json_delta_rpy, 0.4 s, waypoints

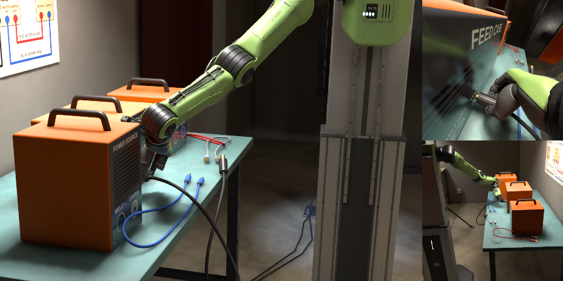R 358 -584 60, -1 -33 -94, -100 6 -2, 20, tips 15 28 124, 24 63 126, 7 62 125, -10 43 56. Base. Camera 1846 -120 588, -95 -18 -27, -19 98 1

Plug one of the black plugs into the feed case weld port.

{"arm": {"position": {"x": 1.0, "y": -10.8, "z": 4.0}, "rotation": {"roll": -0.5, "pitch": -1.1, "yaw": -0.2}, "grip": 0.05, "thumb": {"thumb_x": 4.6, "thumb_y": 37.9, "thumb_z": -16.9}, "index": {"index_x": -3.2, "index_y": -20.9, "index_z": -8.2}, "middle": {"middle_x": -2.1, "middle_y": -18.0, "middle_z": -8.5}, "ring": {"ring_x": 0.0, "ring_y": 0.1, "ring_z": 0.0}}, "base": {"forward": -0.1, "left": 0.0, "turn_left": 0.0}}
